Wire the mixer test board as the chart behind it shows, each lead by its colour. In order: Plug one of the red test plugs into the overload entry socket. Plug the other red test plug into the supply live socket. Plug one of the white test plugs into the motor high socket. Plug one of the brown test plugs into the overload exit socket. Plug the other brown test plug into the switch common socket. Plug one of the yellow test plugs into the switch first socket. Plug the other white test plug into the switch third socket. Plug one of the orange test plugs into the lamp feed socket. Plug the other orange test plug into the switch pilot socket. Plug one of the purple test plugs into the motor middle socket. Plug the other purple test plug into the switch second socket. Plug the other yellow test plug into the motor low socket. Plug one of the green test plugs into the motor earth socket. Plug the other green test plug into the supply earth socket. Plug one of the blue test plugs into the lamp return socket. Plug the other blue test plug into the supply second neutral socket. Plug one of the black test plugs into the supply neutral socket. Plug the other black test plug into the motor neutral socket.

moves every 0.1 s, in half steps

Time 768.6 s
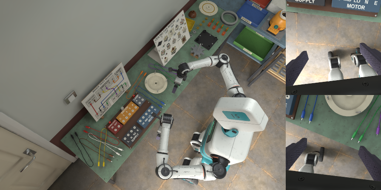C567 R582906443500600500541500591128e653848465 L549901353500600500541500591128e542842278

hold
B500500503
B500500513
B500500525
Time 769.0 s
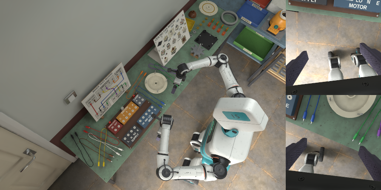C567 R579906441500600500539500592128e651848465 L548901350500600500539500592128e543842276

L499500498 B500500537
R499500498 B500500548
R497500499 L499500498 B500500557
B500500565
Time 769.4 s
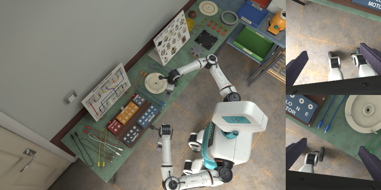C567 R563906428500600500524500597128e632848463 L546901333500600500524500597128e552842261

R499500498 L501500497 B500500571
B500500574
B500500575
B500500575
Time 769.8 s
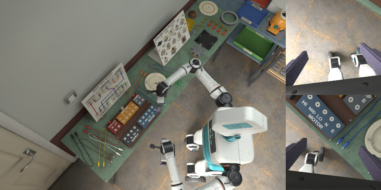C567 R543906404500600500502500600128e603848454 L548901307500600500502500600128e570842239

B500500572
B500500567
B500500560
B500500551
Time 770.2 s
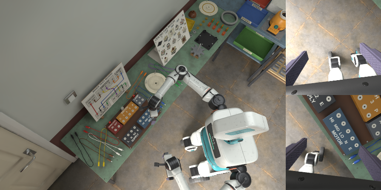C567 R530906380500600500482500598128e578848440 L555901286500600500482500598128e590842223

B500500541
L500500502 B500500529
R500500502 B500500517
R501500504 L497500504 B501500506
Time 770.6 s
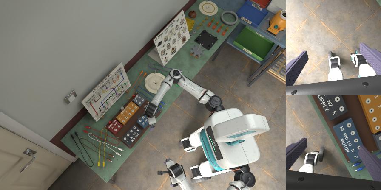C567 R527906370500600500474500597128e568848432 L558901279500600500474500597128e601842217

B508500501
B520500499
B534500500
B545500500
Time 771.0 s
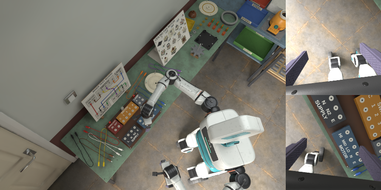C567 R517906368500600500474500597128e560848430 L548901276500600500474500597128e593842215

B553500501
B558500501
B562500501
B563500500
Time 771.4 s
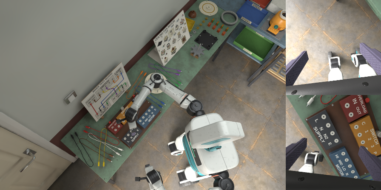C567 R491906361500600500474500597128e536848424 L523901269500600500474500597128e569842209

B561500500
B556500500
B549500500
B540500500
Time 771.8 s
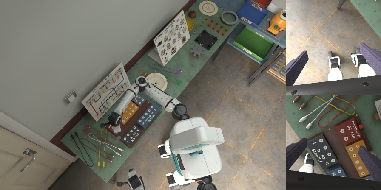C567 R468906354500600500474500597128e511848417 L499901263500600500474500597128e544842202

B529500501
B516500501
B505500498
L504498501 B499500492
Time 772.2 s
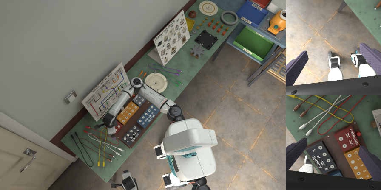C567 R462906353500600500475500597128e503848415 L493901262500600500475500597128e536842200

B498500483
B500500473
B501500463
R500500502 L498500502 B501500455
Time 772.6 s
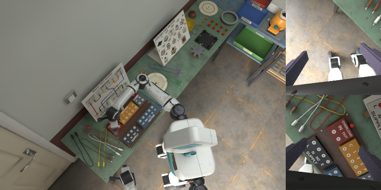C567 R467906365500600500484500599128e512848422 L489901271500600500483500599128e528842205

B500500447
B500500440
R500500502 B500500433
L500500502 B500500428
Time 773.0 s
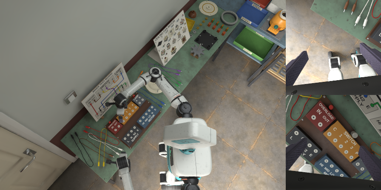C567 R479906388500600500503500600128e533848435 L484901292500600500503500600128e510842219

B500500425
B500500423
B500500421
B500500421
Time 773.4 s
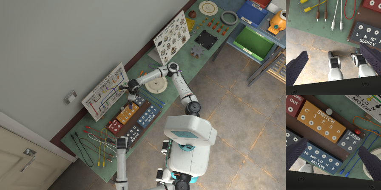C567 R501906413500600500526500596128e564848445 L482901319500600500526500596128e490842241

B500500423
B500500425
B500500429
B500500435
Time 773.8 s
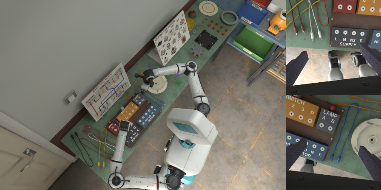C567 R526906431500600500547500588128e595848448 L486901343500600500547500588128e476842266

B500500441
B500500448
L499500498 B500500456
R499500498 B500500465
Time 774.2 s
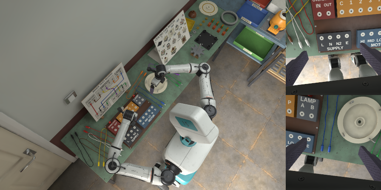C567 R545906440500600500560500580128e617848446 L492901359500600500560500580128e470842286

B500500474
B500500484
R497500500 L500500497 B500500493
hold
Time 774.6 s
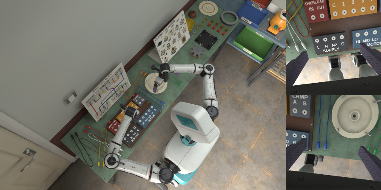C567 R550906441500600500563500577128e624848444 L494901362500600500563500577128e469842292

hold
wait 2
E504493
E515475
E525457
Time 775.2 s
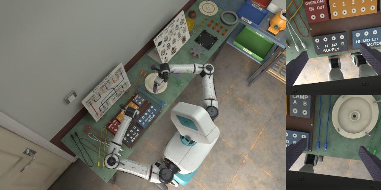C567 R550906441500600500563500577128e624848444 L494901362500600500563500577128e469842292

E528452
E520466
hold
hold
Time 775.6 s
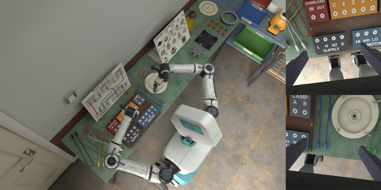C567 R550906441500600500563500577128e624848444 L494901362500600500563500577128e469842292

hold
hold
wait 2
R505508491494506499460 L506506495499496493460
R512518477484512500460 L516516485497488484460
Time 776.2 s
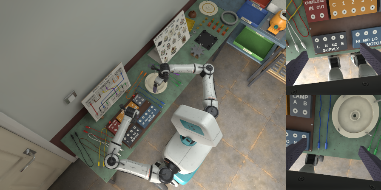C567 R550907441500600498565501576128e624849444 L495901362502600500563499578128e469843291

R520532458472524500460 L530528473496478473460
R526542440462534497500 L544536465494468461460
R531542426453544496460 L553536460493458449460
R528534421448552496460 L558530461490452444460
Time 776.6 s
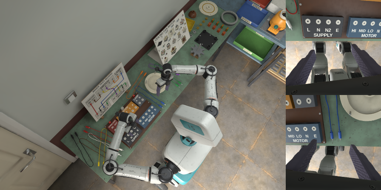C567 R555915428498596472581518555073e632854443 L503908355530595499540488591088e467852282

R522520426447556494460 L556518468488450443460
R516510433448558490471 L552506476484450446460
R506500444450558489500 L544496485486448447475
R496492454452558488500 L535490492484446449500
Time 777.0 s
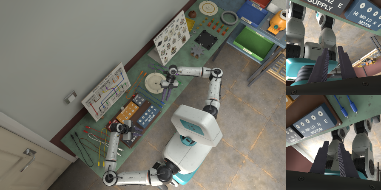C567 R559918413483579441597525506024e644857440 L515910349565576510497490599023e468862267

R488484466452558488500 L523484500483446450500e513520436
R482478478453560486500 L512478508483446450500e514512437
R477476493455560485500 L499474514483444450500
R471474503455560485500 L488472517481444451500
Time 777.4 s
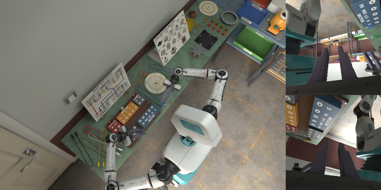C567 R555913408460558429589508456024e653857437 L518906350580550533456513589023e471866254

R467472516455560485500 L473472524482444453500
R464470529455560485500 L461472529482444453500
R461470541455560485500 L449474529479444452500
R460472553453560486500 L436476529479444452500
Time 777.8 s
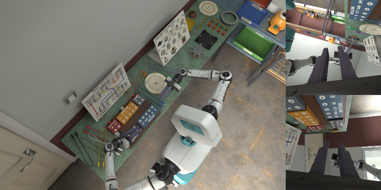C567 R547907414434540437559477423024e659855434 L510900356574528561434545560023e475867243

R462474564454560488500 L422478527482442453500
R465476574454560488500 L412482525484442454500
R469478582453558489500 L404486521484442454500
R471482588451558491500 L396490517482442453500
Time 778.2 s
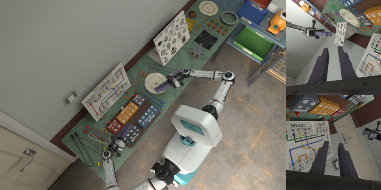C567 R539902430413529460519444420024e663854432 L490896362549516585438575522023e479866235

R476486594451558491500 L389496510484444451500
R481488598451558491500 L386500502487444452500
R487492598450558492500 L383504495488442450500
R494496597449558495500 L380506489488442450500
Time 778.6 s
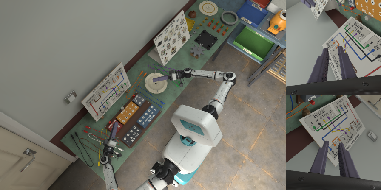C567 R535899452404525491483417447024e664853431 L465896363515514598468594491023e482863230

R500500595448558496500 L382510482488444450500
R503506593446556497500 L385514475491444451500
R506508587448554499500 L391518467493444449500
R510510579448554499500 L398522459494444448500
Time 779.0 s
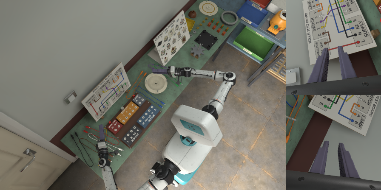C567 R536900472407530520469405495024e664853431 L440899357480523595513597479023e483860227

R515516570445554498500 L407522455496444447500
R516520561443554500500 L418526453496444447500
R517524550443552500500 L431528450496446447500
R520526538443552500500 L444532447497448446500
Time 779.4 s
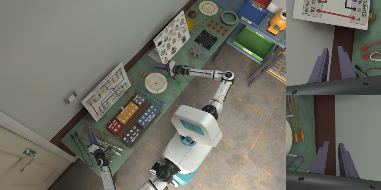C567 R540905485419544540477415547024e661854433 L422904347455539580557582492023e482855228

R522528524443550500500 L459534446499448444500
R520530509442550498500 L474534446498448443500
R521532494441550497500 L491532451498448443500
R520530476439548495500 L509530454496450441500
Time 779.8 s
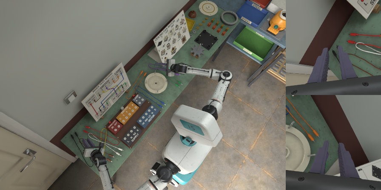C567 R544912487437564544503445584024e657855435 L415912335449562560584550520023e481853228

R520526458438546493500 L528526455495452440500
R519522444440544489500 L543522458493454441500
R518516437446538487500 L552516463492460445500
R518508437453532486500 L555508469491468454500
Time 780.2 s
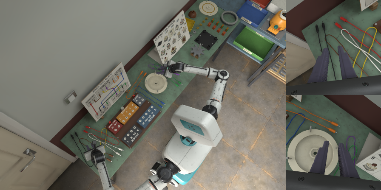C567 R548916476454584529531485594024e652856437 L424916326464584542587513548023e480851230

R514504450466522489500 L545502479494478467500
R508502468479512494500 L528500487495486478500
R503502485489506496500 L513502494
R502500496
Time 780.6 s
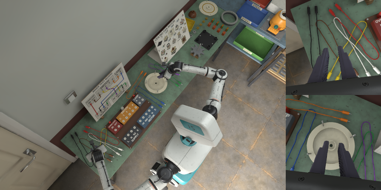C567 R550917468462591518541500591024e649857438 L431917323475590535581500558023e479851231

hold
hold
L496504508497508505507
L493510516492518512500
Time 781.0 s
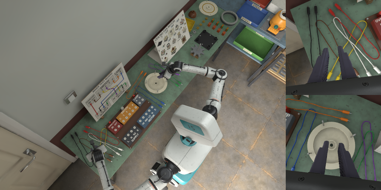C567 R550916468462591517542500591024e649857438 L431917323475590534583502556023e479851232

L490516526485532523500
L486520534478546530500
L486522537474552534500
L485522538470554537500
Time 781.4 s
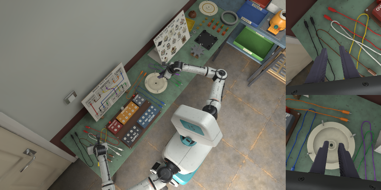C567 R550917468462591518542500591024e649857438 L428921330466589530593527526030e475853239

L486522537469554535500
L486520534466554535500
L487518531465554533500
L487518531464552532500e484496547
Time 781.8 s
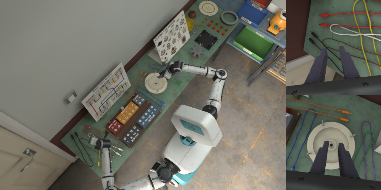C567 R550917468462591518541500591024e649857438 L425926338454585525583551478030e471855249

L487520531461552531500
L486518534458550531500
L488520533457548530500
L488520533456548528500
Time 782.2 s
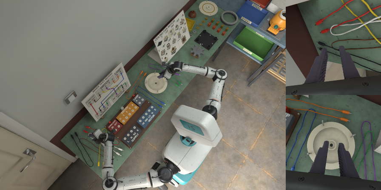C567 R550917468462591518541500591024e649857438 L422930345443580518553553434030e468854261

L487520531453548528500
L488522533452548526500
L486526534450546525500
L486528534449542523500
